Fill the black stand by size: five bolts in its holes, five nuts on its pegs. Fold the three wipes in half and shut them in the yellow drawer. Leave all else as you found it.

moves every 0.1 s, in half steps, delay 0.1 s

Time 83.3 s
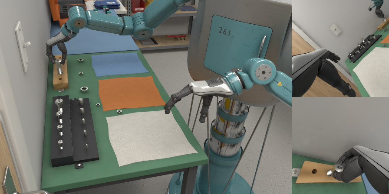C532 R410630527500600500404500527025t516527624i521568625m504566625e499596549 L531613408459591494590542514096t515512623i521394624m504394625e638607399

R500486500
R500484500t502524492i499484495m501491497
R500486500t502527490i499482494m501490496
R500486500t502525492i499483495m501490497
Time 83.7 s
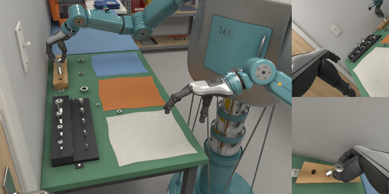C532 R409628527500600500404500527025t516527624i521568625m504566625e499595549 L531613408459591494590542514096t515512623i521394624m504394625e638607399

R500484500t502528490i499481494m500489496
R501484498t502530489
R501486498
R498486499
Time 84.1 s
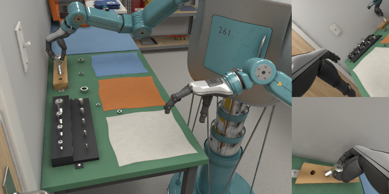C532 R410625527500600500404500527024t515527624i520568625m503566625e498594549 L531613408459591494590542514096t515512623i521394624m504394625e638607399

R498486499
R500490500
hold
hold
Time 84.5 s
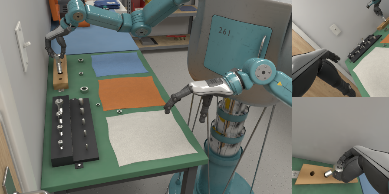C532 R409624527500600500404500527024t515527624i520568625m503566625e498594549 L531613408459591494590542514096t515512623i521394624m504394625e638607399

R506482494e496492507
R510468487
R514468476
R517478466
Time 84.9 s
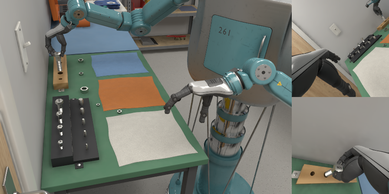C532 R411619524500600500404500527024t515527624i520568625m503566625e497593550 L531612408459591494590542514096t515512623i521394624m504394625e638607399

R520484456
R521486446
R523490435
R523490426
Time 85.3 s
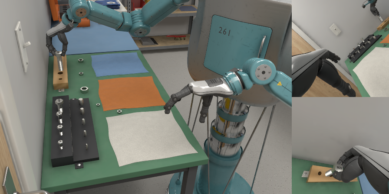C532 R415616513500600500404500527024t515527624i520568625m503566625e495594546 L531613408459591494590542514096t515512623i521394624m504394625e638607399

R522492420
R522494420
R521500422
R518500423
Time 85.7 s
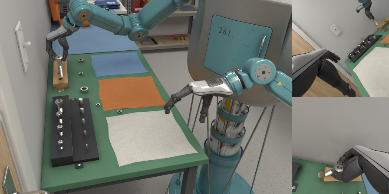C532 R420616497500600501404500527024t515527624i520568625m503566625e493596537 L531613408459591494590542514096t515512623i521394624m504394625e638607399

R515502424
R514504425
R512508429
R509508434
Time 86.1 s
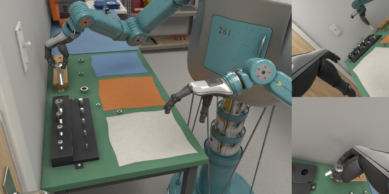C532 R423617481500600500404500527024t515527624i520568625m503566625e491597526 L531613408459591494590542514096t515512623i521394624m504394625e638607399

R508510440
R509512448
R506516457
R503518465
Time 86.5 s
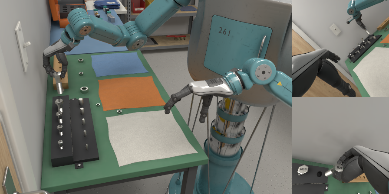C532 R424620470500600501404500527024t515527624i520568625m503566625e490598517 L531613408459591494590542514096t515512623i521394624m504394625e638607399

R503512479
Rt501529489i500480493m501489495
hold
hold
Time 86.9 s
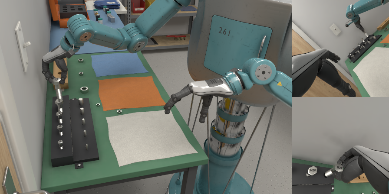C532 R425621468500600500404500527024t514527624i521567625m503566625e491598515 L531613408459591494590542514096t515512623i521394624m504394625e638607399

R502500501
R504502500501500503500
R505504498502500505500
R504504500501500503500t504529489i499482494m501488495
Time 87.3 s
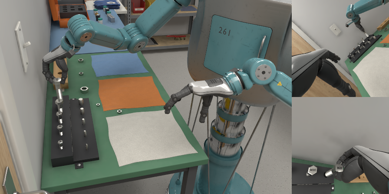C532 R425622468498600501404498527024t513527624i522566625m503566625e492599516 L531613408459591494590542514096t515512623i521394624m504394625e638607399

R502504501
R500504500
R500504500
R500504500
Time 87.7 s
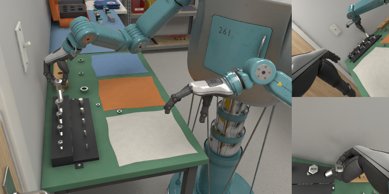C532 R425623468499600501404498527023t513527624i522566625m504566625e492599516 L531613408459591494590542514096t515512623i521394624m504394625e638607399

R500504500t505529489i498483494
hold
R500502500
R500502500
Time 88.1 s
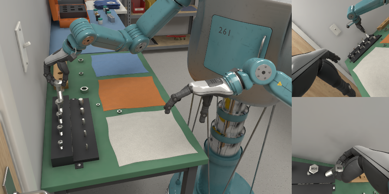C532 R425624468499600501404498527023t514528624i522566625m504566625e492599516 L531613408459591494590542514096t515512623i521394624m504394625e638607399

R500504500
R500504500
R502506501e497498505
R502508501
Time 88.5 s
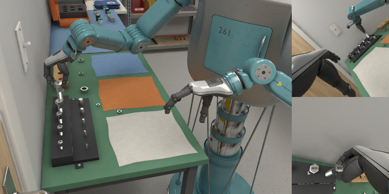C532 R425625468499600501404498527023t515528624i522566625m504566625e492599517 L531613408459591494590542514096t515512623i521394624m504394625e638607399

R500508500
R500508500
R500508500
R500508500t505529489
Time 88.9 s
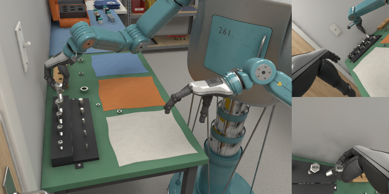C532 R425627468498600501404498527023t515528624i522566625m504566625e493600517 L531613408459591494590542514096t515512623i521394624m504394625e638607399

R500506500
R500506500
R500506500
R500506500
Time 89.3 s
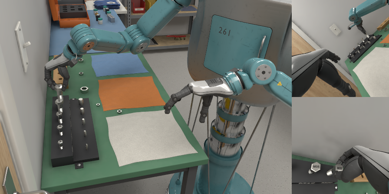C532 R425629468499600501404498527022t517528624i522566625m504566625e493600517 L531613408459591494590542514096t515512623i521394624m504394625e638607399

R501504498
R501504498
R500502500
R499502502t502528489i498483494m501488495
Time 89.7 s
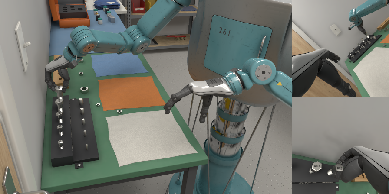C532 R425630467498600501404498527022t517528624i522566625m504566625e494600517 L531613408459591494590542514096t515512623i521394624m504394625e638607399

R501504503
R502506501
R500498500
hold
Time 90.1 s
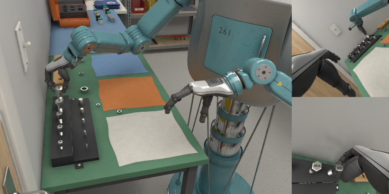C532 R425630468498600501404498527022t517528624i521566625m504566625e494600517 L531612408459591494590542514096t515512623i521394624m504394625e638607399

hold
Rt501528490
hold
hold
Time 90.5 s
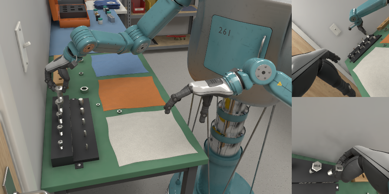C532 R425630468499600501404498527022t517528624i521566625m504565625e494600517 L531613408459591494590542514096t515512623i521394624m504394625e638607399

Rt500526490i499484494
R502500501t500513496i500492498m501494498
Rt501500500i500501500m500500501
Rt501499500m500501500
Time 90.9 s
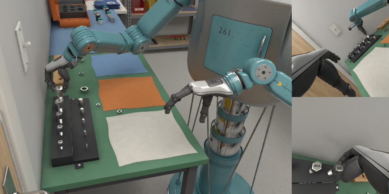C532 R425630468498600501404498527023t516527624i521566625m504566625e494600517 L531613408459591494590542514096t515512623i521394624m504394625e638607399

R500502500t500499500i500502500m500502500
Rt500499500i500502500m500502499
Rt500497500i500503500m500503500
Rt499492500i500508500m500508500
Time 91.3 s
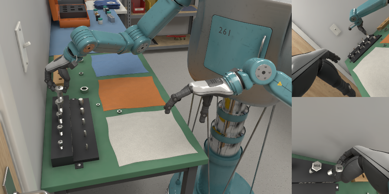C532 R425630468498600501404498527029t517525624i521569625m504569625e494600517 L531613408459591494590542514096t515512623i521394624m504394625e638607399

Rt499493500m500506500
Rt499496500
Ri500500501
Ri500499500
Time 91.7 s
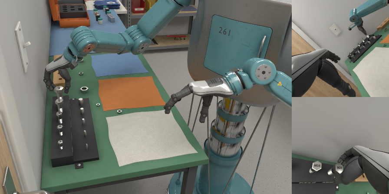C532 R425630468498600501404498527041t516519624i521575625m504575625e494600517 L531613408459591494590542514096t515512623i521394624m504394625e638607399

hold
Ri500499500
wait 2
R500480500
R502462501t499499500i500501500m501501500
R504460505500498500500
R509470512500494500500t500497500i500503500m500503500
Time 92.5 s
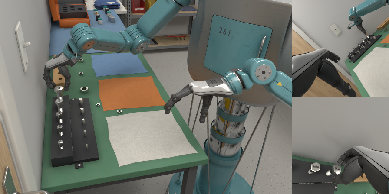C532 R426625468498600501404498527041t515519624i521575626m504575625e492599517 L531613408459591494590542514096t515512623i521394624m504394625e638607399

R518478526501490498500t500497500i500503500
R522482538499484497500
R527486542499478497500t500496500i500504500m500503500
R528492543499476497500t500498500i500502500
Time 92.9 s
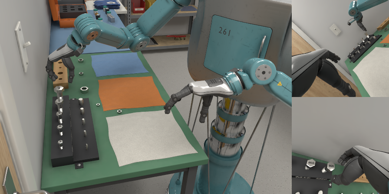C532 R429621474499600500402499518047t515516624i521578626m504578625e494600527 L531613408459591494590542514096t515512623i521394624m504394625e638607399

R526498540501474498500t500496500i500504500m500504500
R523500536500474500500t500498500i500502500m500502500
R523502533500472500500t500497500i500503500m500503500
R524502532500470500500
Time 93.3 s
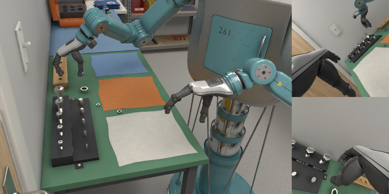C532 R435620482499600500400499496055t515512624i521582626m504582625e499600540 L531613408459591494590542514096t515512623i521394624m504394625e638607399

R522502531500470500500t500497500i500503500m500503500
R523504529500470500500
R521506528501468498500t500498500i500502500m500502500
R519506527501468498500t500498500e521480553
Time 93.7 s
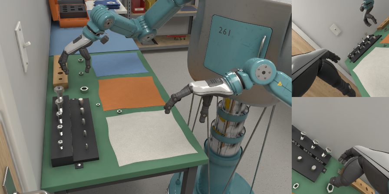C532 R440621488499600500403499477060t515510624i521584626m504584625e504598551 L531613408459591494590542514096t515512623i521394624m504394625e638607399

R515506527500470500500
R512506527500470500500
R509508525498472499500
R507512525498474499500
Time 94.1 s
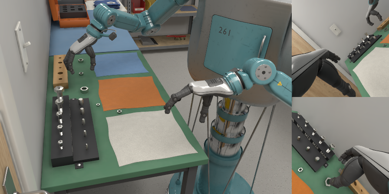C532 R443622494499600500411500454062t515508624i521585626m504585625e508594560 L531613408459591494590542514096t515512623i521394624m504394625e638607399

R505516524500474500500
R503520523500476500500
R503522520500478500500
R501524519500480500500
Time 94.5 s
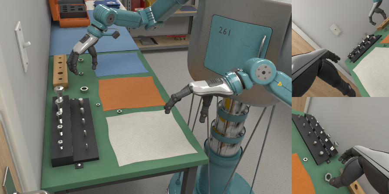C532 R444626498499600500420499440062t515508624i521585626m504585625e512591565 L531613408459591494590542514096t515512623i521394624m504394625e638607399

R500522516500482500500
R499518513500486500500
R500510509500492500500
hold
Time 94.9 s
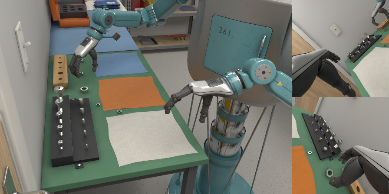C532 R444630501499600500427499431062t515508624i521585626m504585625e513590567 L531613408459591494590542514096t515512623i521394624m504394625e638607399

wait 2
Ri499502500
Rt500495501i498507501m500489498
Rt500488500i496514500m501467480
Rt500483499i495517498m502461461
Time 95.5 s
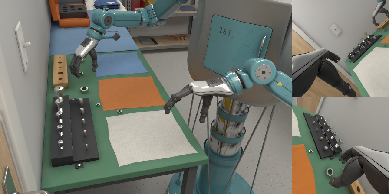C532 R444630502500600500428499431064t515505625i520590626m504579624e513590568 L531613408459591494590542514096t515512623i521394624m504394625e638607399

Rt500485498i496513497m502473456
Ri498507498m501490470
Rm501499488
Rm500499495
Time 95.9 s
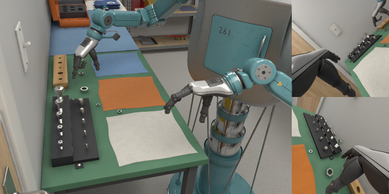C532 R444630502499600500428499431072t515488623i515606624m506544577e513590568 L531613408459591494590542514096t515512623i521394624m504394625e638607399

hold
hold
hold
hold
hold
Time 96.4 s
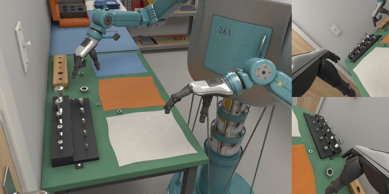C532 R444630502500600500428499431070t515489623i515605624m506543574e513590567 L531613408459591494590542514096t515512623i521394624m504394625e638607399

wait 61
Rt501502501i500497501
Rt501501501i500498501
Ri500499500
hold
hold
hold
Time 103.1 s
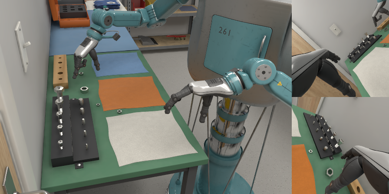C532 R444630502500600500428499431067t516489623i516600625m506543574e513590568 L531613408459591494590542514096t515512623i521394624m504394625e638607399

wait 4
R498502499t500501500i500502499
hold
Rt499503501i499501500
R498502499t499503501
Rt500505501
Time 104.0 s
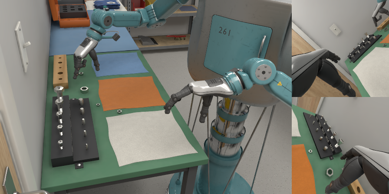C532 R443630501500600500428499431065t515492624i515600626m506543574e513590567 L531613408459591494590542514096t515512623i521394624m504394625e638607399

R497504498t500504501i500499500
R497506498t500510502i500492502m500500498
R497506501t500503500i501497500m500501500
R497508501t499500500
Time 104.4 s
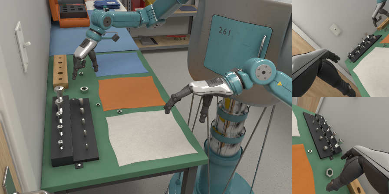C532 R443631501499600500428499431055t515500626i515595627m506543573e513590567 L531613408459591494590542514096t515512623i521394624m504394625e638607399

R497510501t500507501i500492501m500500499
R497510498500498500500t500500499i500500499m500500501
R497510498t500504498i499498499
R498512499t500503495i500500498m500500501
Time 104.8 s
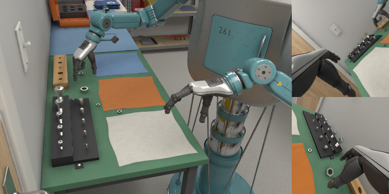C532 R442633501500600500428499430051t515502625i515592626m506544574e512591566 L531613408459591494590542514096t515512623i521394624m504394625e638607399

R497512501t500505495i500497499
R497512501t500505494i500495495
R497514498t500504494i500494493
R497514498t500505491i500495492
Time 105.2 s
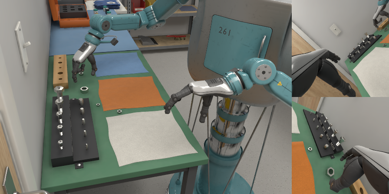C532 R442636501500600500428499430042t515508618i515586621m506544574e512591566 L531613408459591494590542514096t515512623i521394624m504394625e638607399

R498514499t500505491i500496492
R498514499t500505492i500496493
R498516499t500504495i500496493
R497518501t500502499i500499500
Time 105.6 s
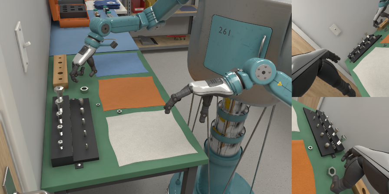C532 R441639501500600500428499430032t516515608i515580611m506544574e512592565 L531613408459591494590542514096t515512623i521394624m504394625e638607399

R497522501t501508498i501493499m500500498
R498522499t501503499i501496497m501500500
R500520500i501497495m500500501
R500518500i500500497m500500501
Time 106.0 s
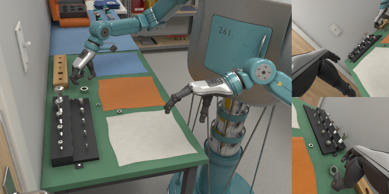C532 R441643501500600500428499430025t517519607i516575608m506544574e513594564 L531613408459591494590542514096t515512623i521394624m504394625e638607399

R500512500i500499499
Ri500499500
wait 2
R500502500
R500506500
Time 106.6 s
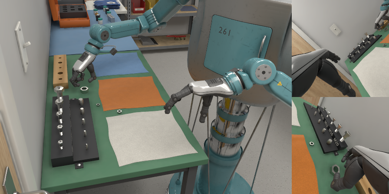C532 R441645501499600500428499430026t517519607i516575607m506544574e513594563 L531613408459591494590542514096t515512623i521394624m504394625e638607399

R498508499
R498510499
R500512500
R499512502
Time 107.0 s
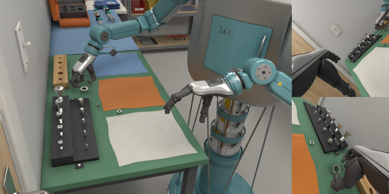C532 R441647501500600500428499430026t517519607i516575607m506544574e513595563 L531613408459591494590542514096t515512623i521394624m504394625e638607399

R499512502
R500512500
R500512500
R498512499
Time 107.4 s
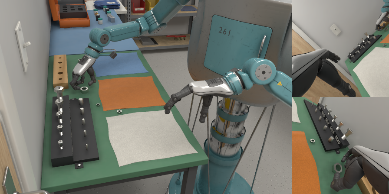C532 R440650501500600500428499430026t517519607i516575607m506544574e514595562 L531613408459591494590542514096t515512623i521394624m504394625e638607399

R500512500
R500512500
R500510500
R500510500
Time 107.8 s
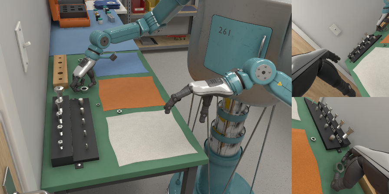C532 R440652501500600500428499430026t517519607i516575607m506544574e514596562 L531613408459591494590542514096t515512623i521394624m504394625e638607399

hold
hold
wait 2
R499502502
hold
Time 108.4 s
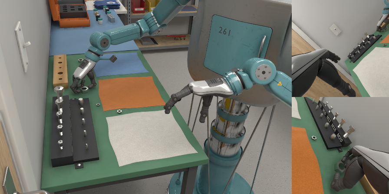C532 R440653501499600500428499430026t517519607i516575607m506544574e514596561 L531613408459591494590542514096t515512623i521394624m504394625e638607399

R500504500
hold
R500504500
R500504500
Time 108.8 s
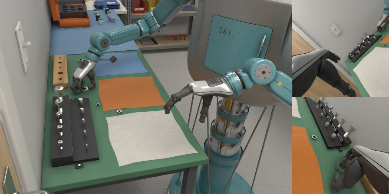C532 R440654501499600500428499430026t517519607i516575607m506544574e514596561 L531613408459591494590542514096t515512623i521394624m504394625e638607399

R500504500
hold
R500504500
hold
hold
Rt500501499
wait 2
Rt500504501i500496501
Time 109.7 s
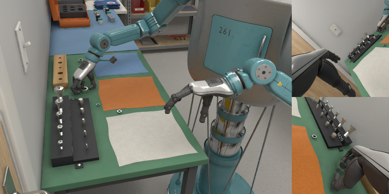C532 R440654501499600500428499430025t517519606i516574607m506544574e514596561 L531613408459591494590542514096t515512623i521394624m504394625e638607399

Rt500503501
Ri500495501
Rt500502500i500495500
R502504501i500495500
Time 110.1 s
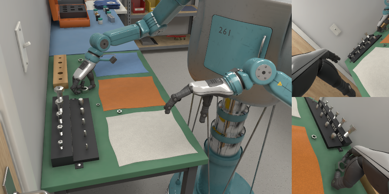C532 R440654501499600499428499430020t517522607i517570608m506544574e514596561 L531613408459591494590542514096t515512623i521394624m504394625e638607399

Rt501503500i501495500
Rt501503500i501495500
Rt501503500i500499500
Rt500499500i500499500
Rt500501499i500497499m500500498
Rt500503498i501495498m500500497
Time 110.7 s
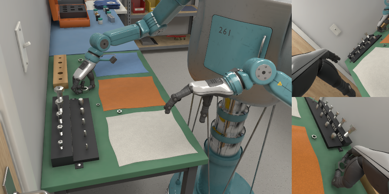C532 R440654501499600500428499430015t517525606i517566607m506544572e514596561 L531613408459591494590542514096t515512623i521394624m504394625e638607399

Rt500503499m500500497
Rt500504499m500500497
Rm500500497
Rm500500497
Rm500500497
hold
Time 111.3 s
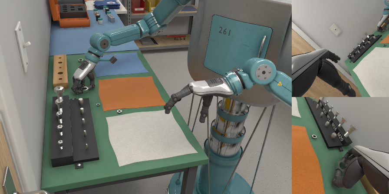C532 R440654501499600500428499430015t517526606i518567607m506544567e514596561 L531613408459591494590542514096t515512623i521394624m504394625e638607399

Rm500500497
hold
R500502500m500500497
R500496500
R500488500
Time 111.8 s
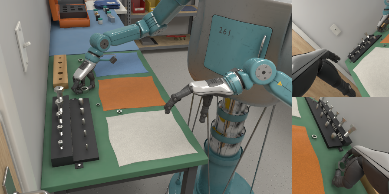C532 R440654501500600500428500430015t517526606i518567607m506544564e514596561 L531613408459591494590542514096t515512623i521394624m504394625e638607399

R498482499i500495499m500501498
R500480500
R500480500
R500480500
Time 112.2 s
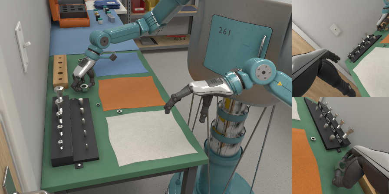C532 R440650501499600500428499430015t517526606i517567608m506545562e513595562 L531612408459591494590542514096t515512623i521394624m504394625e638607399

R500486500
hold
hold
hold
R499484490500494500500
